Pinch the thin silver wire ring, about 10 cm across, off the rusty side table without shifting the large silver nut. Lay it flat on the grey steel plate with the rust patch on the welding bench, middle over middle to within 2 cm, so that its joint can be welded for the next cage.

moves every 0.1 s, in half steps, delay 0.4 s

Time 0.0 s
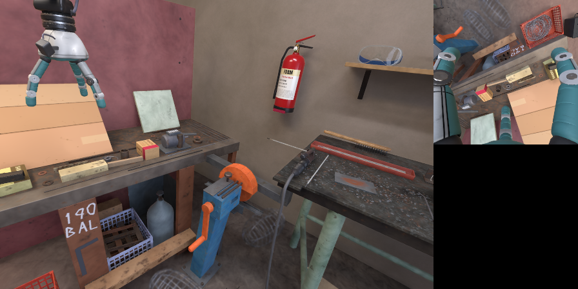C522 R413527383500600501403500526142t500418647i571541647m429541647e415465359

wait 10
R500500504505502502500t500504500i497498500m503498500
R498500510512506503500t500507500i494496500m506497500
R496498515520510504500t500510500i492495500m508495500
R493494519527512505500t500510500i491495500m509495500
R493490523532512507500t500509500i491495500m509495500
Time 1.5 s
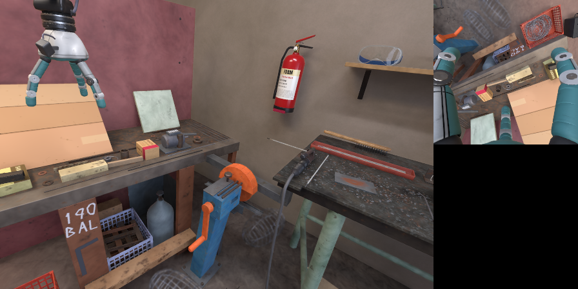C522 R413527383500600501403500526142t500418647i571541647m429541647e415465359

R494486525533512509500t500506500i491495500m509495500
R493482528533514509500t500505500i491495500m509495500
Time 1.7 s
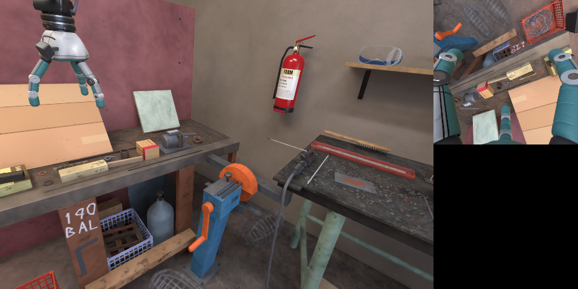C522 R412526385499600506404498528136t500424647i566538647m434538647e415465357

R493478528534514511500t500505500i491495500m509495500
R491474528534514511500t500507500i491495500m509495500
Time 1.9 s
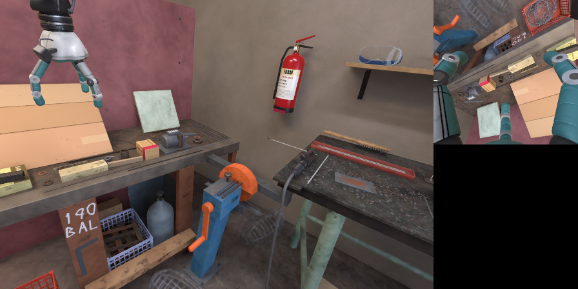C522 R411526387498599516405493532123t500431647i560535647m440535647e416465354

R492470530535516513500t500507500i491495500m509495500
R492466535533516513500t500508500i490495500m510494500
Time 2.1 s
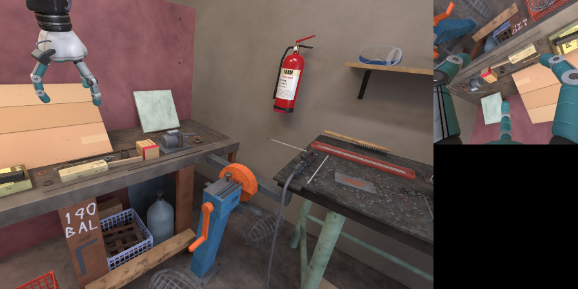C522 R411524390496596527407486535112t500435647i555532647m445532647e416465350

R491464537531516514500t500508500i490494497m510494497
R489462543528518518500t500508499i490494492m510494492
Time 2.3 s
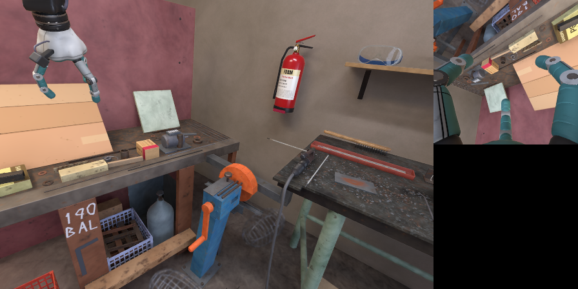C522 R410522393494592538410479537102t500438647i550528647m450529647e416465347

R487466548525520519500t500508500i490494489m510494489
R484472560517522523500t500508498i491495489m509495489
